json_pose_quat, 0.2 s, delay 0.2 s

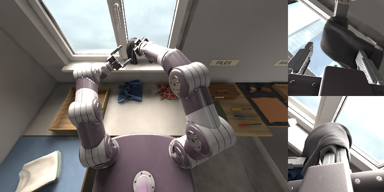R 662 47 1311, 88 34 -32, 47 -69 55, 6. L 643 131 1260, 46 -79 41, -12 -51 -85, 94. Base. Head 0 55. Camera 16 2 1640, 57 0 -82, 0 -100 0
{"right": {"position": [0.662, 0.047, 1.311], "rotation": [0.073, 0.716, 0.386, 0.578], "gripper": 0.006}, "left": {"position": [0.643, 0.131, 1.260], "rotation": [0.066, -0.234, 0.488, -0.838], "gripper": 0.094}, "base": [0.000, 0.000, 0.000], "head": [0.000, 0.958]}

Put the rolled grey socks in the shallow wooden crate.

{"right": {"position": [0.662, 0.046, 1.311], "rotation": [0.072, 0.716, 0.385, 0.578]}, "left": {"position": [0.670, 0.080, 1.280], "rotation": [0.067, -0.234, 0.492, -0.836]}}
